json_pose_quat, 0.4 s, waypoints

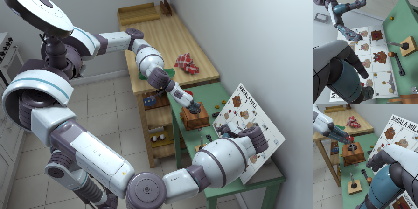R 676 -87 192, -54 19 -82, 34 94 0, 119, tips 21 -14 152, 30 130 154, 6 130 154. L 594 153 199, 55 33 -77, -57 82 -6, 11, tips 22 -35 152, 23 -78 154, 9 -54 92. Base. Camera 516 -917 1111, -8 77 -63, 99 2 -11
{"right": {"position": [0.676, -0.087, 0.192], "rotation": [0.294, -0.163, -0.940, -0.051], "gripper": 0.119, "thumb": [0.021, -0.014, 0.152], "index": [0.030, 0.130, 0.154], "middle": [0.006, 0.130, 0.154]}, "left": {"position": [0.594, 0.153, 0.199], "rotation": [0.332, -0.293, 0.894, 0.077], "gripper": 0.011, "thumb": [0.022, -0.035, 0.152], "index": [0.023, -0.078, 0.154], "middle": [0.009, -0.054, 0.092]}, "base": [0.000, 0.000, 0.000]}

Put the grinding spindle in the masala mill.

{"right": {"position": [0.676, -0.088, 0.192], "middle": [0.006, 0.130, 0.155]}, "left": {"position": [0.587, 0.063, 0.183], "rotation": [0.329, -0.117, 0.937, -0.011], "gripper": 0.015, "thumb": [0.021, -0.033, 0.153], "index": [0.023, -0.083, 0.155], "middle": [0.009, -0.055, 0.093]}}
